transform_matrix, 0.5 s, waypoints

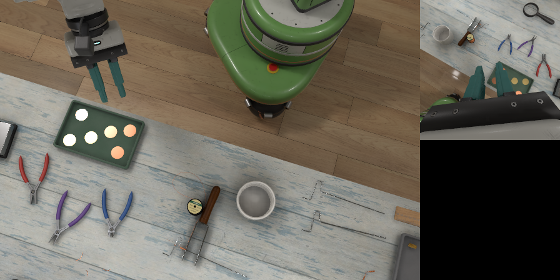R 649 306 281, 15 60 -79, 99 -13 9, 24. Camera 615 653 1007, -12 -24 -96, -89 45 0
matrix: 0.049 0.988 0.148 0.649 0.793 -0.129 0.596 0.306 0.608 0.088 -0.789 0.281; gripper: 0.024

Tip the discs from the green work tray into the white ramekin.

matrix: 0.351 0.836 0.421 0.756 0.610 -0.545 0.575 0.237 0.711 0.055 -0.701 0.144
